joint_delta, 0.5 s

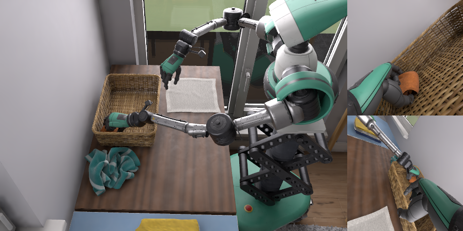R joints 82 48 -73 106 76 -57 7, 524 -76 173, 5 6 -100, 64 77 8, 25, tips 15 19 124, 15 75 126, 6 43 74, -10 40 66, -21 39 60. L joints 74 14 -78 42 20 -22 56, 777 94 37, 43 -4 -90, -89 15 -43, 32, tips 15 -14 124, 15 -80 125, 6 -43 75, -10 -41 66, -22 -40 59. Torso joints 229. Base. Camera 412 1042 1141, 6 -69 -72, -100 -9 0

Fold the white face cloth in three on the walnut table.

Rt500500500i500500500m500500500r500500500l500500500 L527551512602542432468501t499500500i500500500m500500500r500500500l500501501 B500500500
